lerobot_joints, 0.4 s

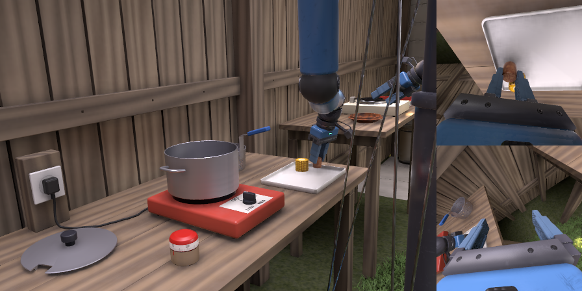R joints 38 -11 111 52 -80 133, 463 -296 233, 69 44 -57, 30 -90 -32, 94. L joints -39 -1 84 -15 -75 61, 407 19 53, 28 9 -96, -32 95 0, 28. Torso joints 800. Base. Camera -745 715 423, 94 -27 -23, -29 -96 -6
{"right_j1.pos": 38.1, "right_j2.pos": -10.5, "right_j3.pos": 110.7, "right_j4.pos": 51.7, "right_j5.pos": -80.1, "right_j6.pos": 132.8, "right_grip.pos": 100, "left_j1.pos": -39.4, "left_j2.pos": -0.8, "left_j3.pos": 84.0, "left_j4.pos": -14.9, "left_j5.pos": -74.5, "left_j6.pos": 61.2, "left_grip.pos": 30, "t1.pos": 800.0, "forward.pos": 0.0, "left.pos": 0.0, "turn_left.pos": 0.0}

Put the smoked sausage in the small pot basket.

{"right_j1.pos": 38.0, "right_j2.pos": -10.5, "right_j3.pos": 110.6, "right_j4.pos": 51.7, "right_j5.pos": -80.0, "right_j6.pos": 132.8, "right_grip.pos": 100, "left_j1.pos": -32.3, "left_j2.pos": -1.1, "left_j3.pos": 95.3, "left_j4.pos": -12.9, "left_j5.pos": -81.4, "left_j6.pos": 49.2, "left_grip.pos": 29, "t1.pos": 800.0, "forward.pos": 0.1, "left.pos": -0.1, "turn_left.pos": 0.0}
